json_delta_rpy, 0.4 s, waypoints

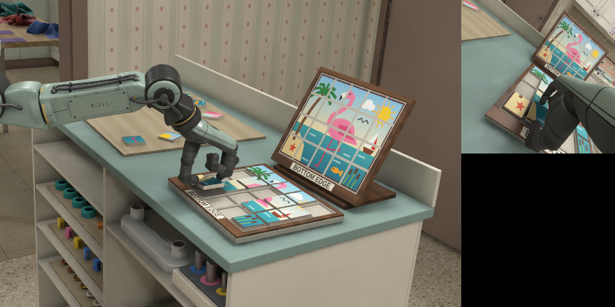R 533 57 37, 0 0 -100, 92 38 0, 27, tips 22 25 130, 22 87 131, 8 54 77, -14 52 68. Base. Camera 377 -1286 611, 14 93 -35, 99 -12 7

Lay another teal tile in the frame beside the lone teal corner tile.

{"arm": {"position": {"x": -0.2, "y": -0.6, "z": -14.8}, "rotation": {"roll": -0.3, "pitch": -0.1, "yaw": 0.9}, "grip": 0.10, "thumb": {"thumb_x": 0.1, "thumb_y": 11.1, "thumb_z": -3.2}, "index": {"index_x": 1.7, "index_y": -11.8, "index_z": -3.9}, "middle": {"middle_x": 0.0, "middle_y": 0.0, "middle_z": -0.1}, "ring": {"ring_x": 0.0, "ring_y": 0.0, "ring_z": -0.1}}, "base": {"forward": 0.1, "left": 0.0, "turn_left": 0.0}}
